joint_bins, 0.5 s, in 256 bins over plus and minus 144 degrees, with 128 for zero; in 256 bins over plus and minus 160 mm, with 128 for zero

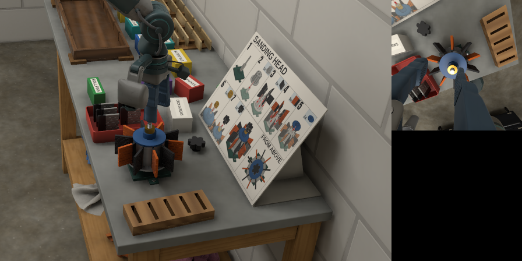R joints 5 44 87 0 49 -145, 651 -58 167, 0 0 -100, -64 -77 0, 60. Torso joints 281. Camera 291 -1296 993, 30 78 -55, 95 -31 8

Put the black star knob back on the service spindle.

125 137 114 128 133 176 169 128
